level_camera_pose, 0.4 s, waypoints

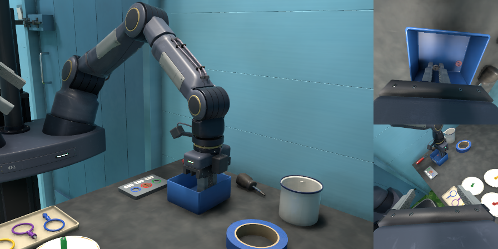R -333 132 682, 68 67 30, 21 21 -96, 110. L 50 385 750, 1 100 0, 68 0 74, 15. Camera 402, 0 27 96, 100 -1 0
R417533421568567530521521404110 L512596438501600500568500574015

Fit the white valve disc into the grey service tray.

L511589439501600500568500574013
